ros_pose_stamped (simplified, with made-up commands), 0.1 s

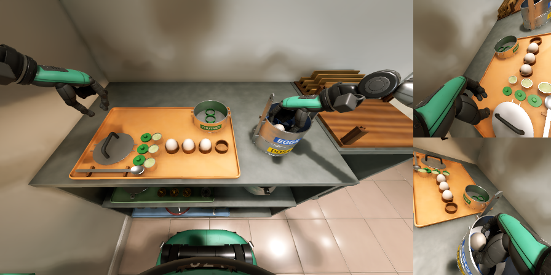R 460 -237 906, -11 14 -98, 77 63 0, 29, tips 15 17 124, 15 77 125, 6 44 73, -10 39 64, -22 40 57. L 472 322 978, 0 1 -100, -82 57 0, 22, tips 14 -29 125, 24 -65 125, 7 -66 125, -10 -40 66, -22 -39 59. Base. Head 0 42. Camera 157 0 1244, 62 0 -79, 0 -100 0
right_pose: {position: {x: 0.4598, y: -0.2374, z: 0.9058}, orientation: {x: -0.426, y: -0.901, z: -0.040, w: 0.078}}
right_gripper: {position: 0.0287}
right_thumb: {thumb_x: 0.0147, thumb_y: 0.0166, thumb_z: 0.1244}
right_index: {index_x: 0.0147, index_y: 0.0769, index_z: 0.1253}
right_middle: {middle_x: 0.0061, middle_y: 0.0438, middle_z: 0.0735}
right_ring: {ring_x: -0.0096, ring_y: 0.0394, ring_z: 0.0644}
right_little: {little_x: -0.0219, little_y: 0.0405, little_z: 0.0573}
left_pose: {position: {x: 0.4715, y: 0.3216, z: 0.9781}, orientation: {x: -0.462, y: 0.887, z: 0.002, w: 0.003}}
left_gripper: {position: 0.0216}
left_thumb: {thumb_x: 0.0144, thumb_y: -0.0286, thumb_z: 0.1248}
left_index: {index_x: 0.0237, index_y: -0.0649, index_z: 0.1254}
left_middle: {middle_x: 0.0066, middle_y: -0.0656, middle_z: 0.1254}
left_ring: {ring_x: -0.0098, ring_y: -0.0399, ring_z: 0.0659}
left_little: {little_x: -0.0216, little_y: -0.0394, little_z: 0.0590}
base: {forward: 0.0000, left: 0.0000, turn_left: 0.000}
head: {pan: -0.001, tilt: 0.732}

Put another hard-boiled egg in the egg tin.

right_pose: {position: {x: 0.4600, y: -0.2374, z: 0.9074}, orientation: {x: -0.426, y: -0.901, z: -0.040, w: 0.078}}
right_gripper: {position: 0.0286}
right_thumb: {thumb_x: 0.0148, thumb_y: 0.0164, thumb_z: 0.1244}
right_index: {index_x: 0.0150, index_y: 0.0765, index_z: 0.1253}
right_middle: {middle_x: 0.0061, middle_y: 0.0440, middle_z: 0.0738}
right_ring: {ring_x: -0.0096, ring_y: 0.0404, ring_z: 0.0664}
right_little: {little_x: -0.0209, little_y: 0.0395, little_z: 0.0593}
left_gripper: {position: 0.0218}
left_thumb: {thumb_x: 0.0145, thumb_y: -0.0283, thumb_z: 0.1249}
left_middle: {middle_x: 0.0066, middle_y: -0.0657, middle_z: 0.1254}
left_ring: {ring_x: -0.0098, ring_y: -0.0398, ring_z: 0.0659}
left_little: {little_x: -0.0214, little_y: -0.0395, little_z: 0.0591}
base: {forward: 0.0002, left: 0.0000, turn_left: 0.000}
